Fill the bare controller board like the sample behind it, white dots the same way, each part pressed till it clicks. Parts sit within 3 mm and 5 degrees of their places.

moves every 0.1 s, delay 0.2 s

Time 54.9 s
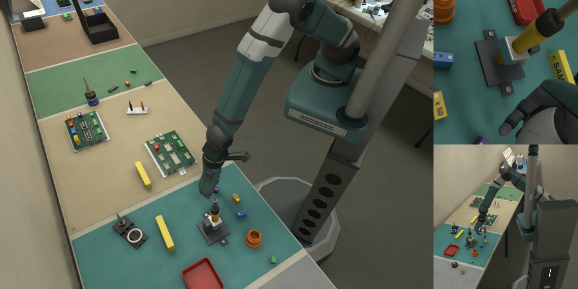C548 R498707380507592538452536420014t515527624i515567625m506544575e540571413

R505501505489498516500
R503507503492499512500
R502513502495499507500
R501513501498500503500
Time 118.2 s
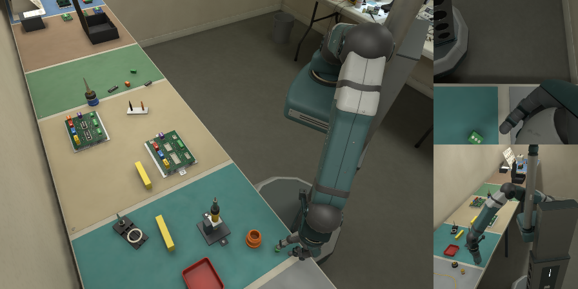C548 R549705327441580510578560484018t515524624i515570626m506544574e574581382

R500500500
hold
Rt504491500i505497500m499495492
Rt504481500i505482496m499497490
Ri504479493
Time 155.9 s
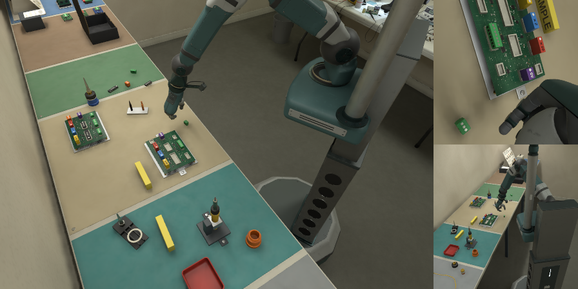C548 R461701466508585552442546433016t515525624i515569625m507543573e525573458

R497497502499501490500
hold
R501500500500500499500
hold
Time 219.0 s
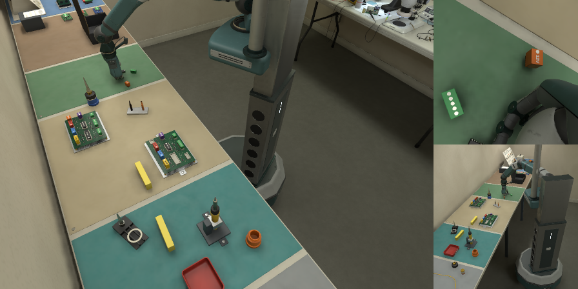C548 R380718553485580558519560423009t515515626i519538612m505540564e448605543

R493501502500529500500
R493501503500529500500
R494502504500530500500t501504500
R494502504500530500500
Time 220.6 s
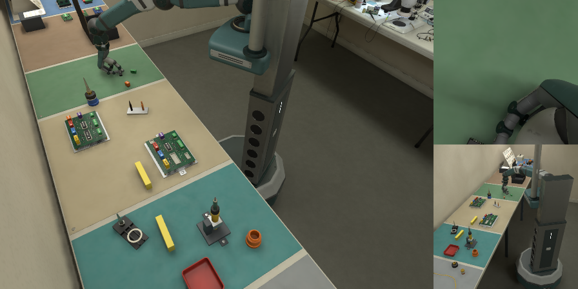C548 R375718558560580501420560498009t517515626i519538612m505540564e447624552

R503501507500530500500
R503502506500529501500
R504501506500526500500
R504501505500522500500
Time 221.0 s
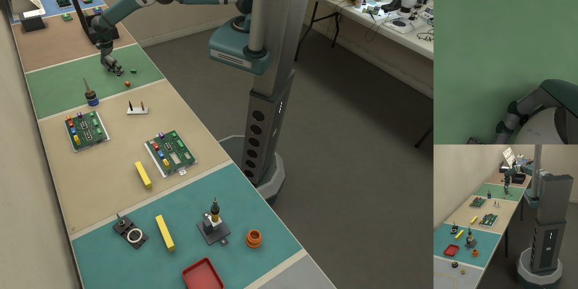C548 R376718560555580476427560532009t517515626i519538612m505540564e447619555

R503501503500517500500
R502501502500512500500
R501501501500506500500
hold
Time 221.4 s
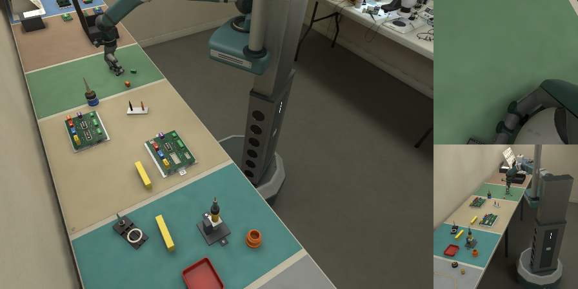C548 R377718561546580461440560552009t517515626i519538612m505540564e448614557

hold
R501501500500504500500
R502502501500507500500
R502502501500508500500
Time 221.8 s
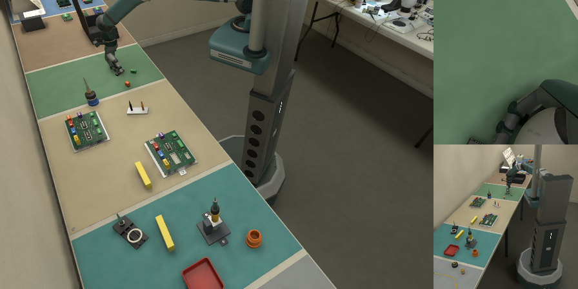C548 R377718561544580459442560555009t517515626i519538612m505540564e448613557

R502501501500508500500
R502501501
R501501500500502500500
hold
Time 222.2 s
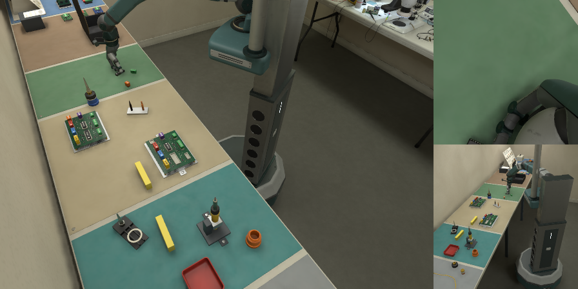C548 R377718561539580454448560561009t517515626i519538612m505540564e448611557

hold
Rt502494500
hold
Rt502494500
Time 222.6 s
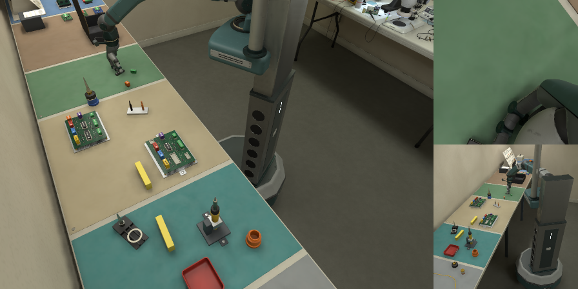C548 R377718561538580454449560561009t517515626i519538612m505540564e448611557

Rt502494499
Rt501494499
Rt500495499
Rt499496499
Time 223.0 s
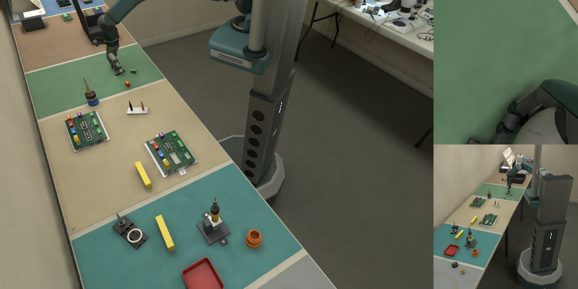C548 R377718561538580454449560561017t519507626i519537611m505540564e448611557

hold
Rt500498500
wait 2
Rt500499500
R500500500t496505499i502509506m501503511
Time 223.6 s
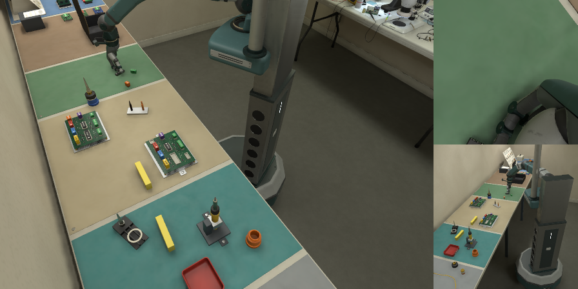C548 R377718561538580454449560561022t519502625i519537611m505540564e448611557

R500494500t496511500i497528514
R500487501t497513500i496530514
R500482502t499518500
R500479501t500512499i497510503m500501500
R500484500500500502500t501519497i500492497m500500497
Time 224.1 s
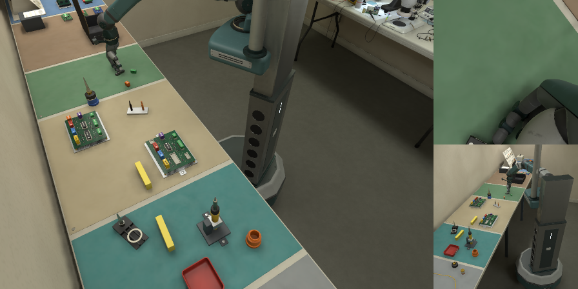C548 R378715561538580454448560561022t515511625i519552622m506543574e449608557

R500490499501500504500t500505500i499503500m500501500
R502496498502499509500m500500501
R503498497503499515500
R505499496503499521500
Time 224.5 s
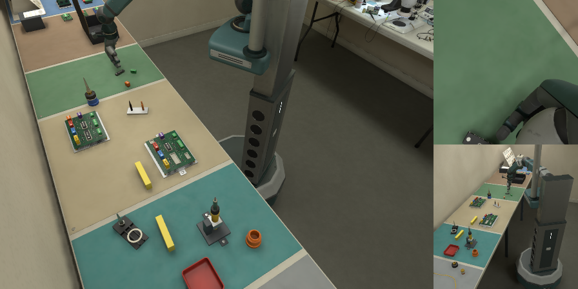C548 R378709561536581454447558562008t516529623i516559623m506543573e450601557

R506499495504499524500
R506500495504499526500
R505500495504500526500
R505500495504500524500
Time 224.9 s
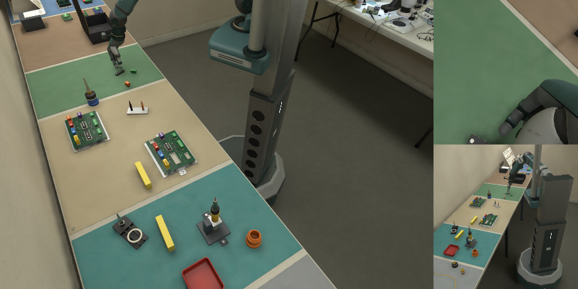C548 R378709560512590459432538563015t515526625i515567625m506544575e454588555

R505502496503499522500
R504507497502499516500
R502513498501500510500
R500513499501500505500
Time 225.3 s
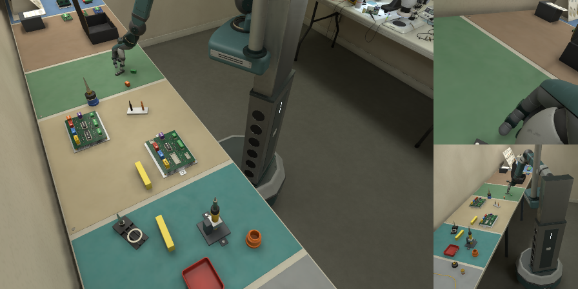C548 R379709558480591464423508564015t515526625i515567625m506544575e456583554

R500511500500500502500
R500506500
hold
hold
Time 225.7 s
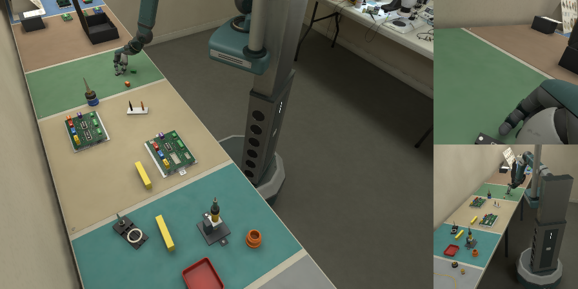C548 R380714557472590466423500563015t515526625i515567625m506544575e454588554

Rt500506500i500496500
hold
Rt500506500i500495500
Rt499506500i500495500
Rt499505500i500495500
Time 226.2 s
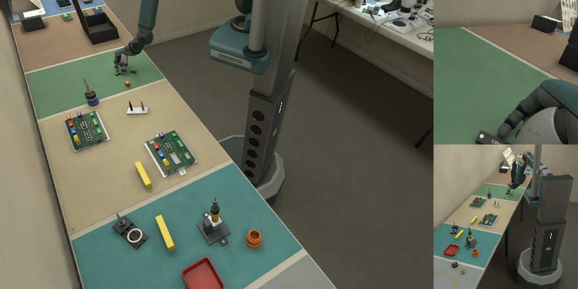C548 R380714557472589465423500564010t515529625i515565625m506544574e454588554

Rt499506499i500495500
Rt499503499i500498500
Rt500506498i501496498m500500499
Rt500509497i501492497m500500497
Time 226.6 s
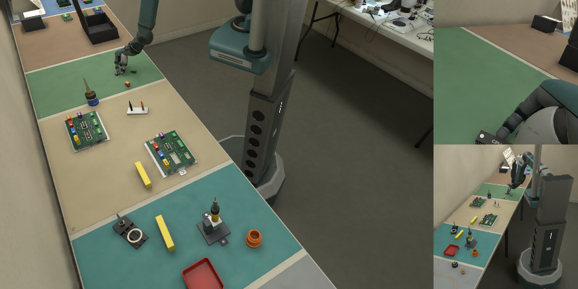C548 R380714557472589465423500564004t516533625i515560626m506544574e454588554

Rt500506498i501495498
R500499500t500504499i501496499m500500497
R500490500m500500497
R501479499m500500497
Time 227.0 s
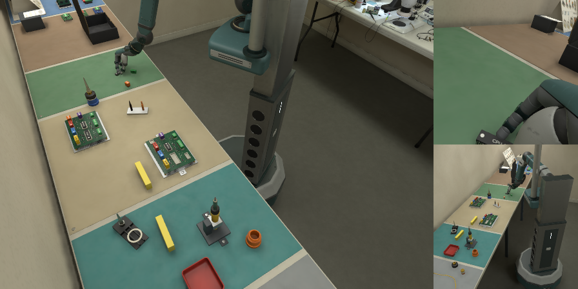C548 R380715557472589465423500564002t516534624i516560625m506544572e454588554

R506466491500498500500i500496499m500500497
R512458480500496500500
R520463465500493500500
R527473452500491499500t501506498i501495498m500500499
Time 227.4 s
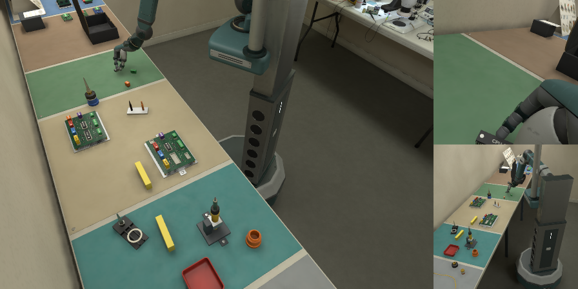C548 R381706556472589465422500563003t515534624i516560625m506544569e457581553

R530483445500489499500t501507498i501494498m500500498
R532490442500488500500t501508498i501493498m500500497
R532494441500487500500i501492498
R533496440500487499500t501509497i501491497m500501498
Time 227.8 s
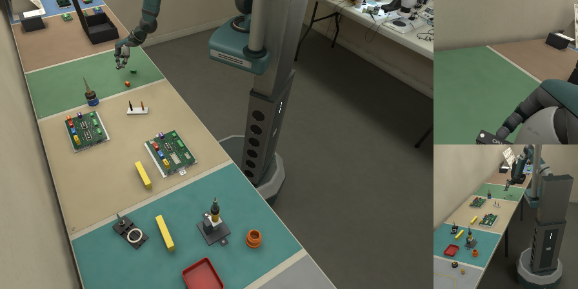C548 R391694538477590463415500553003t516534624i516560625m506544567e466567544

R533498439500486499500m500501498
R532499439500485500500
R532500440500485500500t501509498
R533500440500485499500
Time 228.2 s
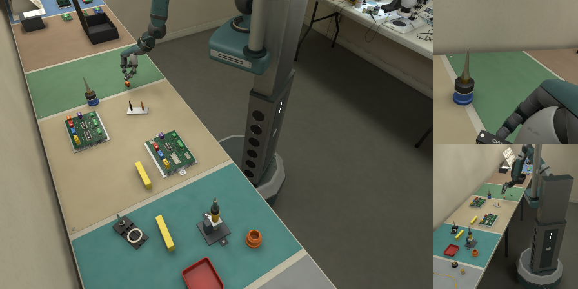C548 R405692514484590459407500536003t516535624i516559625m507545564e471563533

R534500439500485499500
R534500439500484500500
R534501439500484500500
R533501439500484500500
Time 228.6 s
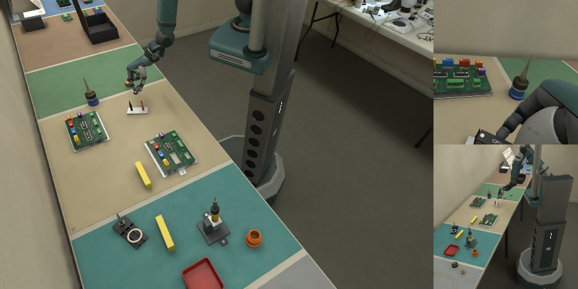C548 R419691490494590458401500514003t516534625i516559625m507545563e475561521

R534501439500484500500
R534501439500485499500
R534501439500485499500
R535502439500485500500
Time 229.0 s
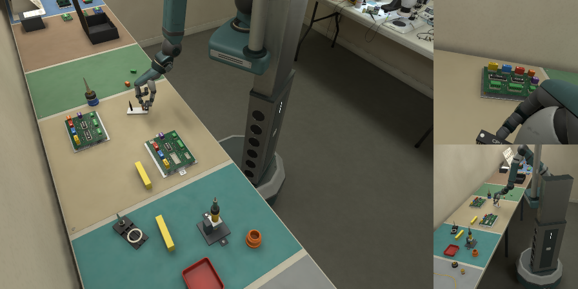C548 R433692465503591458400500491003t516534625i516559625m507545563e481561508

R535503440499485500500
R535505440500486500500
R534508441500487500500
R532514445500488500500
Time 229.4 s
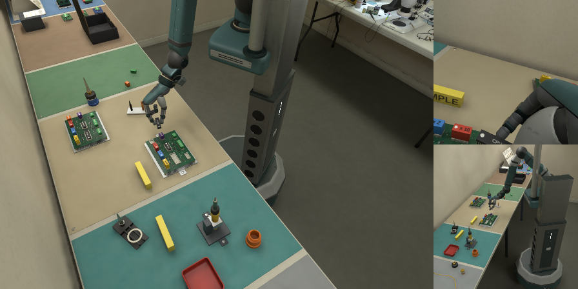C548 R447692441513591460405500470003t516534625i516559625m507545563e488564497

R525522458499491500500
R517528472499495500500
R508526486
R503520495500499500500
